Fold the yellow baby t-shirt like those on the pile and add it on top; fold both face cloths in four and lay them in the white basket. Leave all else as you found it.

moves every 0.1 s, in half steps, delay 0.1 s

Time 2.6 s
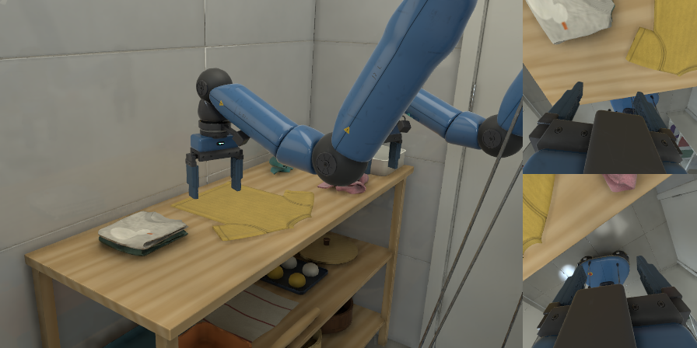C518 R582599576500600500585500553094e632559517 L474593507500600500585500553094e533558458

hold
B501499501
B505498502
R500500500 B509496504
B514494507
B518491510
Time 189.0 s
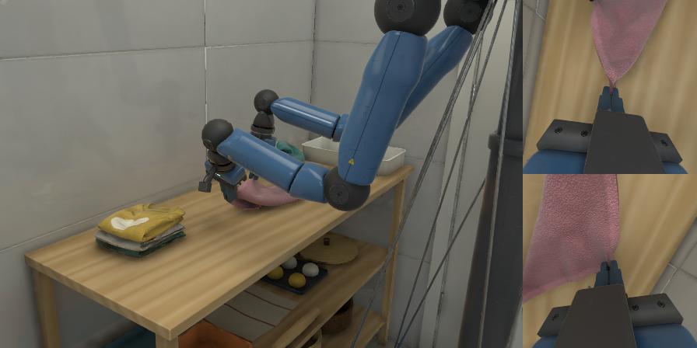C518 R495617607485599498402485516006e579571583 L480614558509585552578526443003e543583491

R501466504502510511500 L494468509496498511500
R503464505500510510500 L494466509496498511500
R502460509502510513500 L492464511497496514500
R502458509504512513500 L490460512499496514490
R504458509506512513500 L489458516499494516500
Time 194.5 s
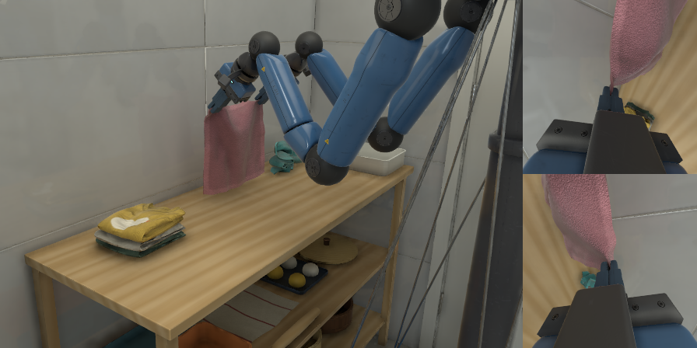C518 R498560618444572541441431542005e584575580 L467559576444572541558569457003e535576511

hold
hold
R502502500 L500502498
R504506503 L498504498
R503508505 L498504498500498500500
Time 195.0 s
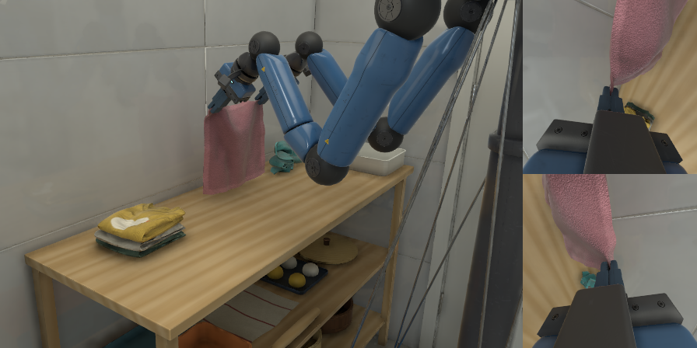C518 R498560619444572541441431542005e585575580 L467559576444572541558569457003e535576511

R504508503 L499506496
R504510503 L501506496
R504510503 L501506496
R506510501498500500500 L501508496
R506510501 L501508496
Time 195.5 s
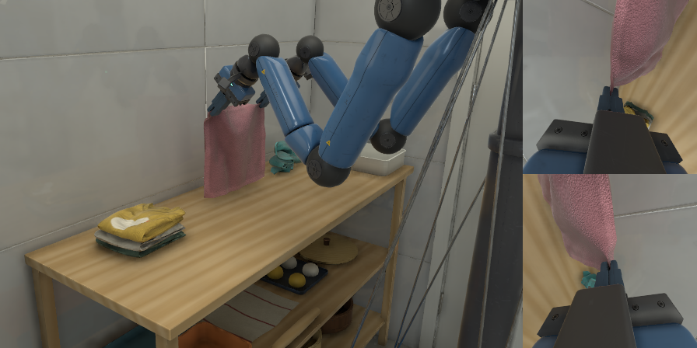C518 R499563620444572541441431542005e587576579 L467561575444572540559569458003e536577510

R506512501 L501508496
R506514501 L503510494500500500500
R504514499 L503512494
R504514499 L505512495
R507516497498500500500 L507514495498500498500
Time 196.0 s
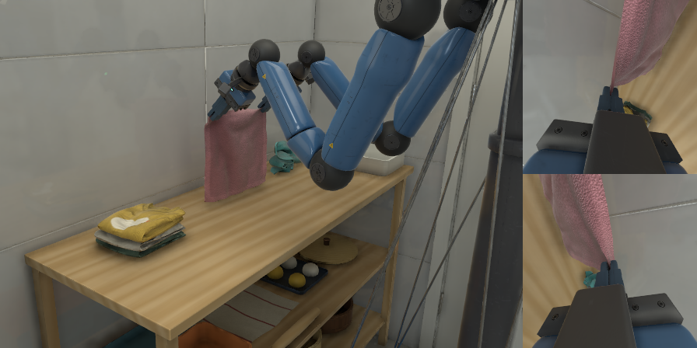C518 R500567620445573540441432543005e590577579 L467564574444572540559569458003e538578508

R509518494 L509516496
R512518492498500498500 L512518492498500498500
R516520489 L516520489498498498500
R521522486498500498500 L519520485498498498500
R523522484496500497500 L522522482498500498500
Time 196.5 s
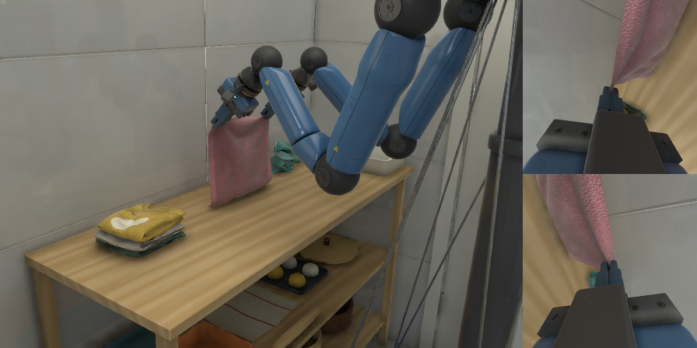C518 R503572618446574539440433544005e594579577 L470569572445574539560567457003e541579505

R524524482497500495500 L524524482498500498500
R524526480 L526526482497500495500
R526526480499500496500 L526526482497500495500
R528528483497500495500 L526528480497500495500
R528530481497500495500 L528532481497500495500
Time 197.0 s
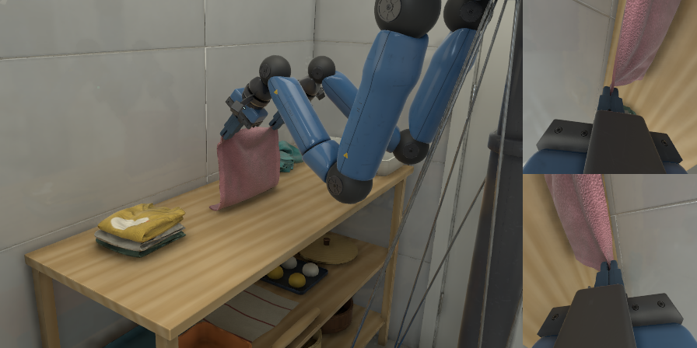C518 R510579613448577537438436545005e602582575 L476576567448577537563564456003e547582499

R528532479497500495500 L530532479497500495500
R528532479495500495500 L530530479497500495500
R530530479495500495500 L528530479497500495500
R528528479497500495500 L528528479497500495500
R528526481497500495500 L526526480495500495500
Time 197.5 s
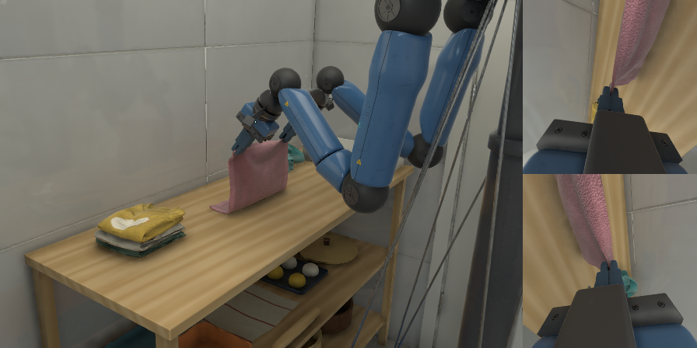C518 R518587608451580534435441547005e611584572 L484584561451580535565560454003e554584491

R526524482497500495500 L526526482495500495500
R524522482497500495500 L524524482497500493500
R521522484497500495500 L521520484497500495500
R521520486497500495500 L521518484497500495500
R521518486497500495500 L521518486497500495500
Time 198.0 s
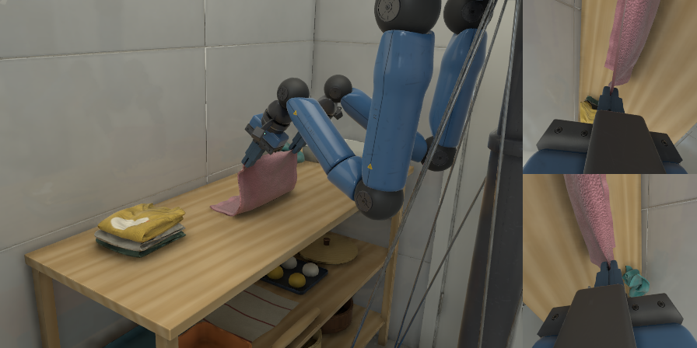C518 R524594603455583532433445549005e619585570 L491591556455583532568555452003e559585484

R519516485497500495500 L519518487497500495500
R519516487497500495500 L519516487497500495500
R516514489497500495500 L517514487497500495500
R514512488497500495500 L516512489497500495500
R514512488 L514512490497500495500
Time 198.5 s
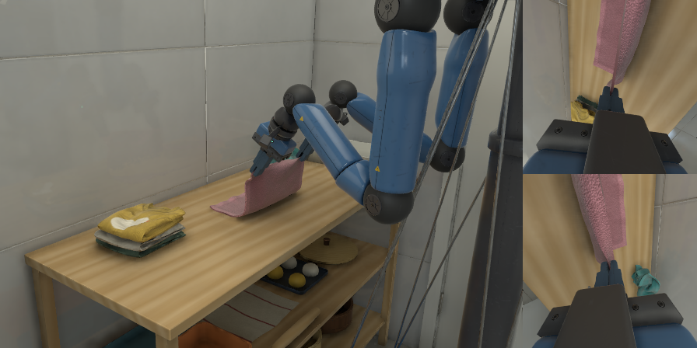C518 R530599599458586530430449550005e624585569 L496596553458586530570551450003e563585480

R514512490496500497500 L514512490
R514510490496500497500 L514510490498500498500
R514510490498500498500 L514510490496500497500
R512510492498500498500 L512510492497500495500
R507506495498500498500 L507506495
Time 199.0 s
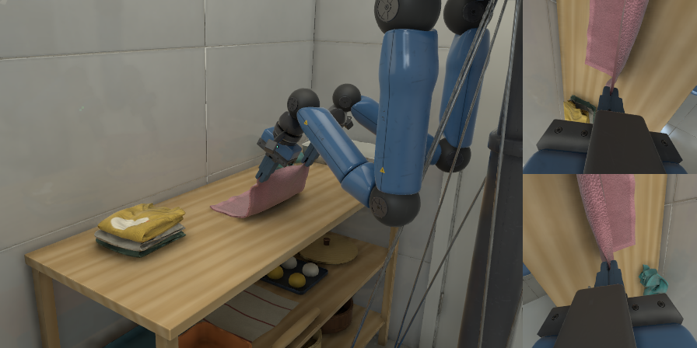C518 R533602596461588528429452551005e628585568 L500599550461588528571548449003e565585477

hold
hold
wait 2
R500498500
R498498500
hold
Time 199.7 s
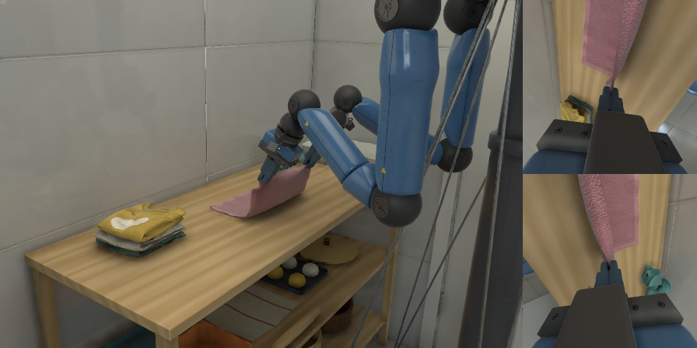C518 R534603595462588527428453552005e628585568 L501600549462588527572547449003e565585476

hold
hold
R495500503498500498500 L493500503498500498500
R488500508 L486498508497500495500
R486500512499500496500 L484500511497502495500
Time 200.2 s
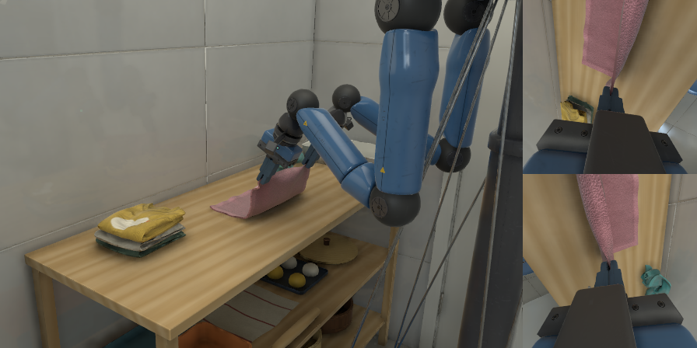C518 R533603596462589527428454552005e627585568 L500600550463589527573546449003e565585477

R483500513497500495500 L484502511495502495500
R483500513497500495500 L482500511495500495500
R484502511497500495500 L482500511495500493500
R483502513497500495500 L481500513495500493500
R481502515495500493500 L479500514495500493500
